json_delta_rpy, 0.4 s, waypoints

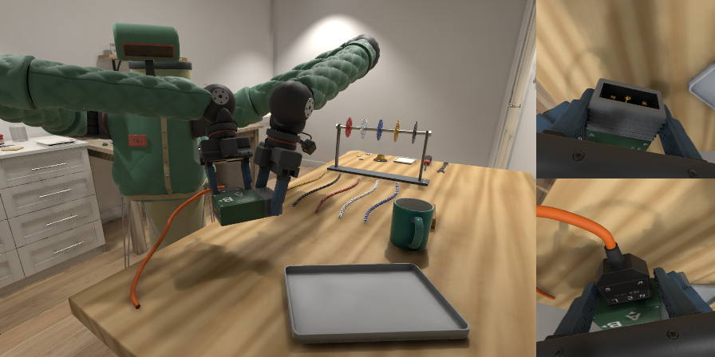R 612 294 112, 42 14 -90, -32 95 0, 65. L 655 365 104, 8 -25 -97, 95 31 0, 70. Camera 1218 305 338, -95 11 -30, 11 99 0

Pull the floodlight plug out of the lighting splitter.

{"right": {"position": {"x": 0.0, "y": -0.6, "z": 0.3}, "rotation": {"roll": 0.0, "pitch": 0.1, "yaw": -0.5}, "grip": 0.23}, "left": {"position": {"x": -0.1, "y": 0.0, "z": 1.2}, "rotation": {"roll": 0.1, "pitch": 0.3, "yaw": -0.4}, "grip": 0.54}}
